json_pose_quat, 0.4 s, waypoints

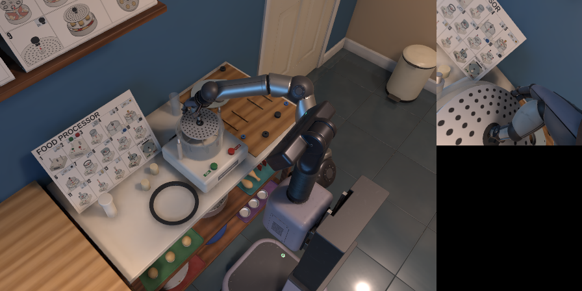R 567 -56 208, -8 4 -100, 100 1 -8, 53, tips 13 6 105, 20 74 105, 5 68 105, -8 35 47. Base. Camera -143 554 1257, 41 -44 -80, -73 -69 0
{"arm": {"position": [0.567, -0.056, 0.208], "rotation": [0.041, -0.704, -0.709, 0.015], "gripper": 0.053, "thumb": [0.013, 0.006, 0.105], "index": [0.020, 0.074, 0.105], "middle": [0.005, 0.068, 0.105], "ring": [-0.008, 0.035, 0.047]}, "base": [0.000, 0.000, 0.000]}

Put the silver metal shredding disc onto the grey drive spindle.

{"arm": {"position": [0.567, -0.055, 0.198], "rotation": [0.041, -0.704, -0.709, 0.009], "gripper": 0.038, "thumb": [0.014, 0.023, 0.104], "index": [0.019, 0.065, 0.105], "middle": [0.005, 0.066, 0.105], "ring": [-0.008, 0.036, 0.047]}}
